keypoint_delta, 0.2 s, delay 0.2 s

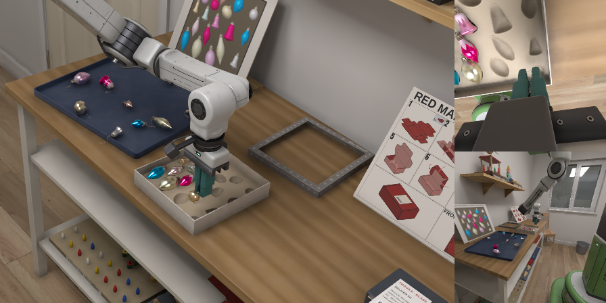R 32 998 1234, 0 100 0, 66 0 -75, 8. Base. Camera 1087, 5 59 81, 100 -9 0

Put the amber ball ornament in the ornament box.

R501507490503500494499500502 B500500500
